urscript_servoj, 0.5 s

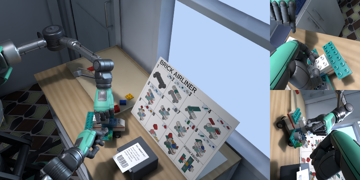R joints 58 66 -46 119 103 -35 -68, 532 -112 962, 64 31 -71, -8 94 34, 0, tips 21 44 80, 17 48 124, 6 44 75, -10 40 66, -22 39 60. L joints 103 37 -88 88 117 -67 -48, 525 39 926, 1 2 -100, 8 100 2, 8, tips 17 -30 107, 18 -62 108, 7 -45 63, -10 -43 56, -22 -42 51. Torso joints 186. Base. Camera 622 -628 1717, 4 72 -69, 100 -6 0
servoj([1.0150, 1.1606, -0.7962, 2.0817, 1.7898, -0.6173, -1.1874]) # right
rq_move(255) # right
set_thumb([0.021, 0.044, 0.080]) # right
set_index([0.017, 0.048, 0.124]) # right
set_middle([0.006, 0.044, 0.075]) # right
set_ring([-0.010, 0.040, 0.066]) # right
set_little([-0.022, 0.039, 0.060]) # right
servoj([1.7982, 0.6508, -1.5395, 1.5419, 2.0368, -1.1688, -0.8401]) # left
rq_move(234) # left
set_thumb([0.017, -0.030, 0.107]) # left
set_index([0.018, -0.062, 0.108]) # left
set_middle([0.007, -0.045, 0.063]) # left
set_ring([-0.010, -0.043, 0.056]) # left
set_little([-0.022, -0.042, 0.051]) # left
set_torso([0.186])
set_base([0.000, 0.000, 0.0000])

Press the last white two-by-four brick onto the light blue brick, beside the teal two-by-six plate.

servoj([1.0159, 1.1575, -0.7966, 2.0774, 1.7907, -0.6194, -1.1894]) # right
servoj([1.7816, 0.6476, -1.5434, 1.5368, 2.0282, -1.1584, -0.8498]) # left
rq_move(255) # left
set_thumb([0.018, -0.040, 0.102]) # left
set_index([0.020, -0.052, 0.103]) # left
set_middle([0.007, -0.045, 0.062]) # left
set_little([-0.021, -0.041, 0.051]) # left
set_base([0.000, 0.000, 0.0002])
